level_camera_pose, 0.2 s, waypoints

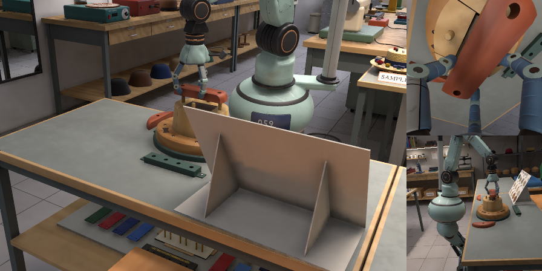R -20 404 1318, 1 100 0, -50 1 -87, 69, tips 0 -37 148, 38 24 148, -39 24 147. Base. Camera 591, 1 39 92, 100 -2 0
R495601579501600500450501413069t500500500i500500500m500500500 B500500500

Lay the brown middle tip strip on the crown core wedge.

R496601580501600501450502413054t500524492i492482497m509482497
